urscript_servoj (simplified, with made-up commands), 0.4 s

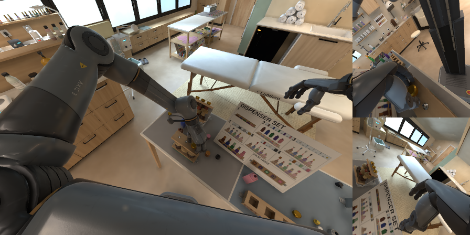R joints -7 89 15 122 77 -64 29, 524 -394 1247, 0 1 -100, 100 8 0, 68, tips 17 4 124, 27 89 125, 6 89 125, -16 89 121. L joints 100 35 -128 96 -15 40 66, 383 -33 1024, -1 2 -100, 70 72 0, 41, tips 17 -18 123, 26 -75 125, 6 -76 125, -13 -41 63. Torso joints 832. Base. Camera 124 11 1579, 60 11 -79, 17 -99 0
right: servoj([-0.1157, 1.5562, 0.2611, 2.1379, 1.3479, -1.1213, 0.5005])
right: rq_move(73)
right: set_thumb([0.017, 0.004, 0.124])
right: set_index([0.027, 0.089, 0.125])
right: set_middle([0.006, 0.089, 0.125])
right: set_ring([-0.016, 0.089, 0.121])
left: servoj([1.7415, 0.6092, -2.2288, 1.6771, -0.2670, 0.6997, 1.1487])
left: rq_move(146)
left: set_thumb([0.017, -0.018, 0.123])
left: set_index([0.026, -0.075, 0.125])
left: set_middle([0.006, -0.076, 0.125])
left: set_ring([-0.013, -0.041, 0.063])
set_torso([0.832])
set_base([0.000, 0.000, 0.0000])

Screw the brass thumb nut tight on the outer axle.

right: servoj([-0.1161, 1.5554, 0.2608, 2.1352, 1.3487, -1.1205, 0.4974])
right: set_index([0.028, 0.089, 0.125])
left: servoj([1.7462, 0.7878, -2.2869, 2.0596, -0.1005, -0.0617, 1.6005])
left: set_thumb([0.017, -0.017, 0.123])
left: set_index([0.027, -0.076, 0.125])
left: set_ring([-0.013, -0.040, 0.066])
set_base([0.000, 0.000, 0.0002])
